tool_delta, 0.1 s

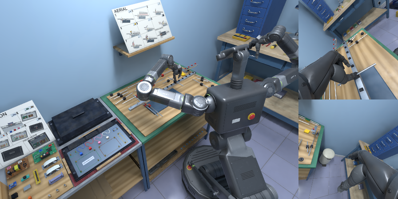R 717 614 1171, -2 99 10, -18 -11 98, 96, tips 15 -12 123, 21 106 124, 4 106 125, -13 107 122, -28 104 102. L 172 771 1126, -1 100 0, -76 -1 -65, 14, tips 17 -26 125, 16 -66 126, 6 -44 74, -10 -40 66, -21 -40 59. Base. Camera 1739, -4 66 75, 100 6 0

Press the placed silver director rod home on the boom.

R500502500t500500500i500500500r500500500l500500500 L502502510502500500486t496494499i500500500m500500500r500500500l500500499
